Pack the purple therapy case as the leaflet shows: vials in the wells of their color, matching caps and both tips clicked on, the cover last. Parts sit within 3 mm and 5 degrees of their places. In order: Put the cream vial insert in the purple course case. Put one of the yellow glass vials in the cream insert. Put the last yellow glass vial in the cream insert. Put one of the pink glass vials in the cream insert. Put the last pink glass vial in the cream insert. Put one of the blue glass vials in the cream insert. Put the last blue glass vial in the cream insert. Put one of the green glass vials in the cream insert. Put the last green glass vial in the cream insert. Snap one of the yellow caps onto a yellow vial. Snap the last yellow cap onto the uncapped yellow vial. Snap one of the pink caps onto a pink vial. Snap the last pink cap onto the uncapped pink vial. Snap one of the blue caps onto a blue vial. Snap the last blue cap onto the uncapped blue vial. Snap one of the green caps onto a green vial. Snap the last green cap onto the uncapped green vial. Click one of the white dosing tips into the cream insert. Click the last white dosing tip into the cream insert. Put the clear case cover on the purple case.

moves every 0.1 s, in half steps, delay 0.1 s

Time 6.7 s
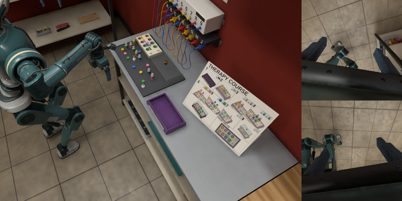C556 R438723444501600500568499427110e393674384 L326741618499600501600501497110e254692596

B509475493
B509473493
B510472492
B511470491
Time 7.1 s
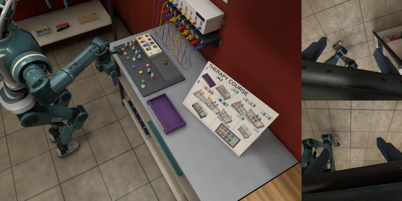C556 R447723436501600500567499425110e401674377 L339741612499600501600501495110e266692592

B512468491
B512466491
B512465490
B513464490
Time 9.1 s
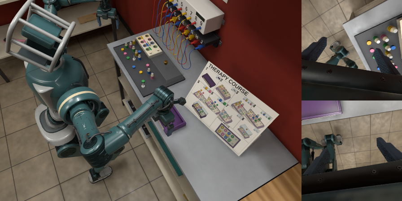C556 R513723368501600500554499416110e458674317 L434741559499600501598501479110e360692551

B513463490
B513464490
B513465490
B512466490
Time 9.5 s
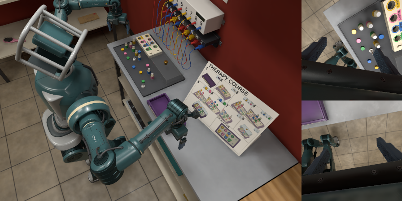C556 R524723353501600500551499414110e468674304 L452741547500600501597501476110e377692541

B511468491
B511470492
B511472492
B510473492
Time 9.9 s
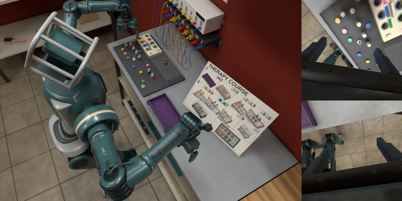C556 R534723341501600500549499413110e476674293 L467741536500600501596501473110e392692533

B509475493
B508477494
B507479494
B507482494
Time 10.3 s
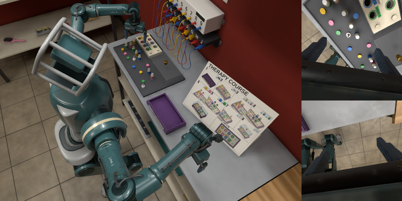C556 R541723330501600500547499412110e482674284 L478741528500600501596501471110e403692525

B506484495
B505486496
B504488497
B504491497
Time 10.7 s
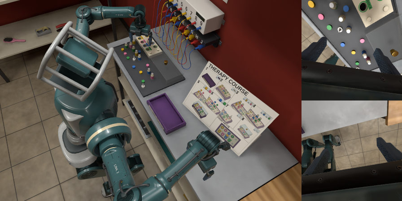C556 R546723324501600500546499411110e486674278 L486741522500600501595501470110e411692520

B503493498
B502495499
hold
hold
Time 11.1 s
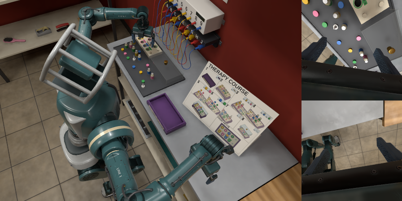C556 R548723321501600500545499411110e488674276 L489741519500600501595501469110e414692518

hold
L503500510
L505502520500498500460
L506506534500492500460
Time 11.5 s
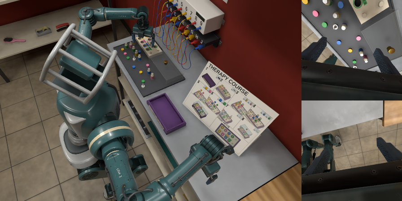C556 R548723320501600500545499411110e488674276 L489741520500600501595501469110e414692518

L509510544500484500460
L511516553500474500460
L512522559500468500460
L512528561502466500460
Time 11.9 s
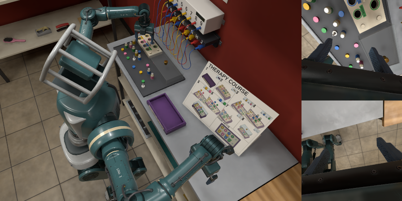C556 R548723320501600500545499411110e488674276 L491743528500600501598501480082e417693518

L512532559502464498460
L511538555500464498462
L511542553500466500500
L511544551502466500500
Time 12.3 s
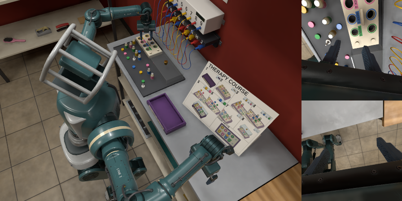C556 R548723320501600500545499411110e488674276 L494750541500600500600500506046e422696518

L509546548502466500500
L506542540500466498500
L506538532500466498500
L505528522502470498500
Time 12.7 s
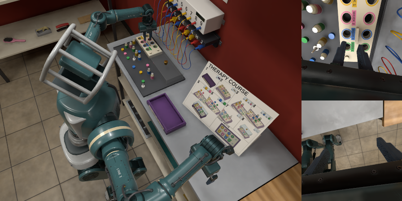C556 R548723320501600500545499411110e488674275 L496759551500600500595500531026e428700518

L503520512502478500500
L500510506500488500500
hold
hold
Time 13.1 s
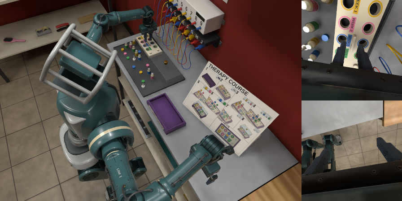C556 R548723320501600500545499411110e488674276 L497764554501600500589499546026e431702517

hold
hold
L504514500
L506528500
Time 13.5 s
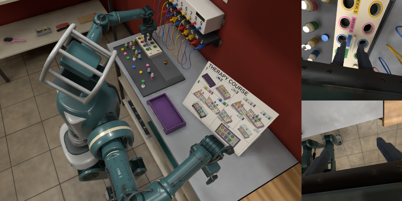C556 R548723320501600500545499411110e488674276 L497764554501600500589499546026e431702517

L504534498
L502528500502500500474
L502520500
L500512500
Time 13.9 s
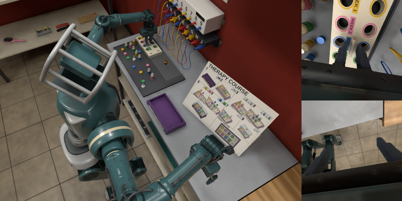C556 R548723320501600500545499411110e488674276 L498770554501600501589499546017e432704517

hold
hold
L500486500e502488500
L500468500e500482500
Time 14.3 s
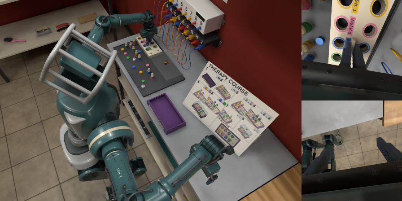C556 R548723320501600500545499411110e488674276 L498771554501600501589499546006e432705517

L502444500e496476498
L502430494e492472498
L502424466e480466501
L502430436e468464502
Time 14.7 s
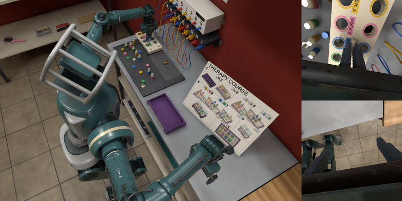C556 R548723321501600500545499411110e488674276 L498759553501600501589499546006e431700517

L501446414e464470502
L502462402498500500500e468478502
L503474394
L503480392
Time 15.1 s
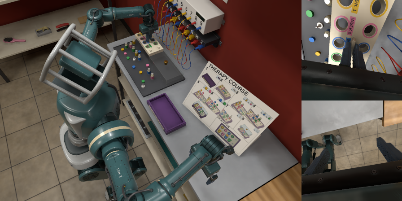C556 R548723320501600499545499411110e488674276 L498749534501600501589499546006e424694517

L501486392
L503488392
L503492392e512482493
L503496392
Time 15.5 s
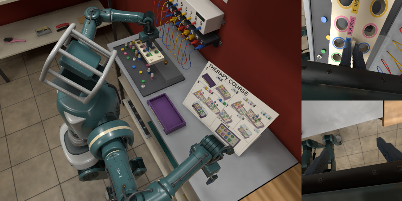C556 R548723320501600499545499411110e488674275 L498746511501600501589499546006e422692517

L503498392
L503500392
L503502392
L503502392
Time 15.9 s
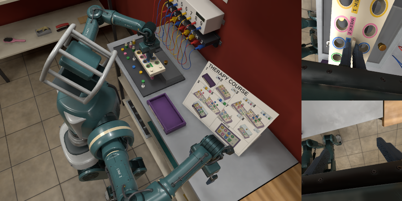C556 R548723320501600500545499411110e488674276 L499746488500600501589499546006e427688515

L503504392e549478479
L503508392e555476475
L502510394e558480470
L502512394e564484464
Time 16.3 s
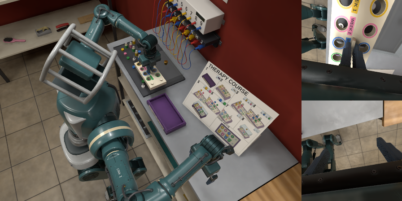C556 R548723320501600499545499411110e488674276 L499747465500600501589499546006e437684511

L503514394e570486458
L503516394e571488452
L502520394
L502524398
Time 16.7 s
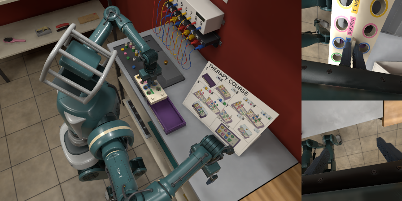C556 R548723320501600499545499411110e488674276 L499751443500600501589499546006e452681502

L502526410
L504526428
L501522450
L500516466
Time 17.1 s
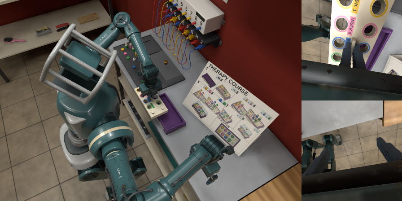C556 R548723320501600499545499411110e488674276 L500757425500600501589500546006e465681491

L501510482
hold
hold
hold
L518500497
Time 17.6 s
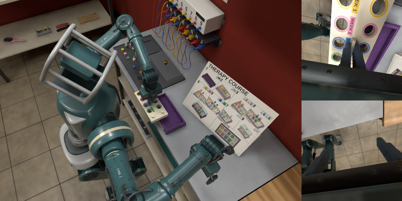C556 R548723320501600500545499411110e488674276 L500758422500600501589500547006e469682487

L540500494500500502500
L559502488498500504500
L569502486496500504500
L569506486498500504500
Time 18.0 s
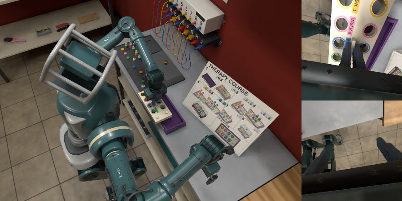C556 R548723320501600500545499411110e488674276 L507759421498600500589501546006e472684484

L563510486498500504500
L543512489498500504500
L526512494498500502500
L510508497498500502500
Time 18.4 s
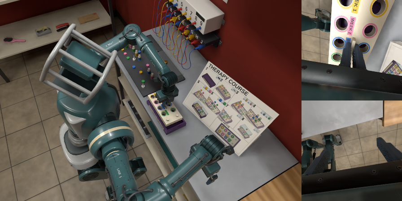C556 R548723320501600500545499411110e488674276 L520760418495600499588505546006e478689477

L504506500
L502512500
L500518500e502504498
L498520500e502504498
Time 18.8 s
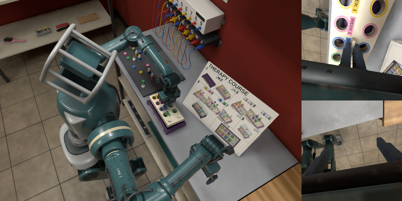C556 R548723320501600500545499411110e488674276 L521763418494600498588507546006e479691477

L500516500e502502498
L504510502
L506504504
L502506502502500496500
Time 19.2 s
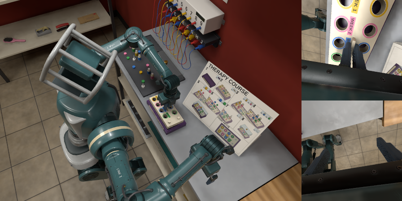C556 R548723320501600500545499411110e488674276 L522766418494600498588507546006e479692476

L498512500504500492500
L496516498504500492500
L496516498504500492500
L498516498
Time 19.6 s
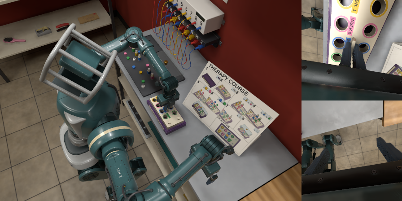C556 R548723320501600500545499411110e488674276 L522768418498600500589502546006e479692476

L500516498
L500514500
L500510500
L500506500
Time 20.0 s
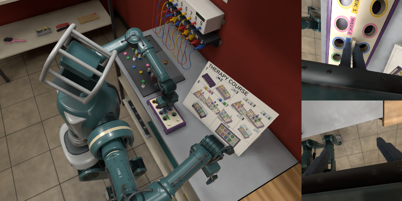C556 R548723320501600500545499411110e488674276 L521772418500600501589500546006e480693476

hold
L500502500500500500500
hold
L500502500500500500520
hold
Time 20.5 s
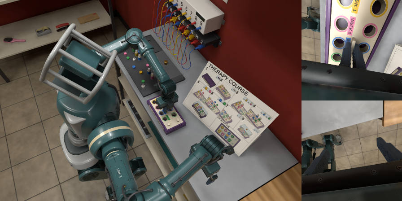C556 R548723320501600500545499411110e488674276 L521772418500600501589499546006e480693475

hold
hold
hold
hold
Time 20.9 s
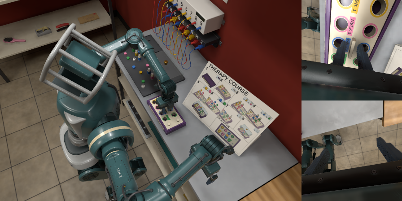C556 R548723320501600500545499411110e488674276 L521773418500600501589499546026e480693475

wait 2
L498484504
L497468510500502500507
L488460531500510500500
L479460553500518500500
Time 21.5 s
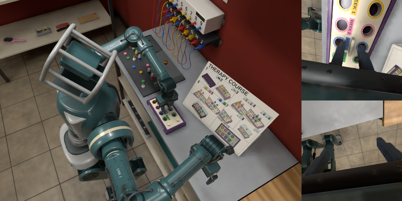C556 R548723320501600500545499411110e488674276 L521768419500600501589499545033e479692477

L471466578500528500500
L464470592500534500500
L460478601500538502500
L460482605500538502500
